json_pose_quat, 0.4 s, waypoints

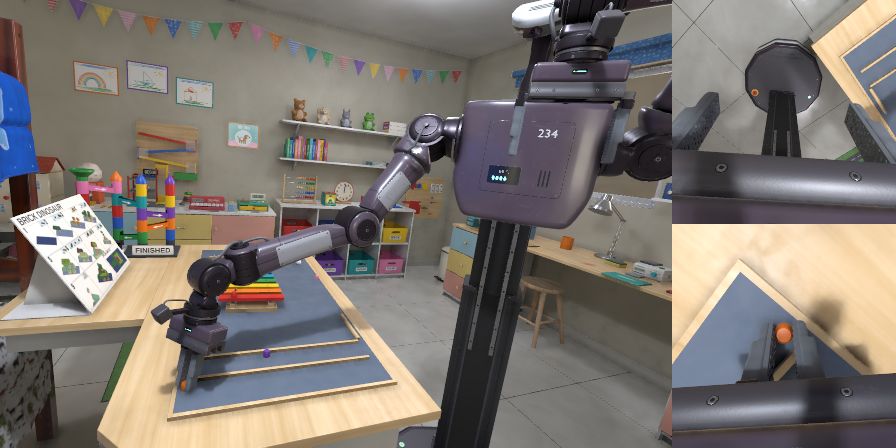R 573 -527 25, 26 0 -97, -1 -100 0, 15. L 375 26 522, 0 0 -100, 0 -100 0, 110. Base. Camera 974 -55 484, -89 -41 -20, -43 90 10
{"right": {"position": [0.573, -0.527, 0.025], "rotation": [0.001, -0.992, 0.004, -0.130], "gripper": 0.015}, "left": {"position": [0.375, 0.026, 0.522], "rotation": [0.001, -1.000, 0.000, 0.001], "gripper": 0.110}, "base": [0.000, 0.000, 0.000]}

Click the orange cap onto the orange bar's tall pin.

{"right": {"position": [0.573, -0.527, 0.034], "rotation": [-0.001, -0.991, 0.005, -0.131], "gripper": 0.000}, "left": {"rotation": [0.000, -1.000, 0.000, 0.001]}}
